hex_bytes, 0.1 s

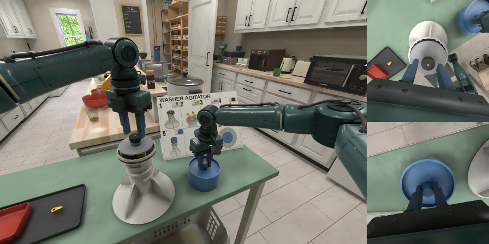R 82 423 449, 0 100 0, -92 0 -40, 25. L -142 233 381, -1 100 -1, 90 0 -43, 44. Base. Camera 501, 0 47 88, 100 0 0

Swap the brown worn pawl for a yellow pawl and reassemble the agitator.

800800800800800800FEE8027FE8438008008009AA800800800
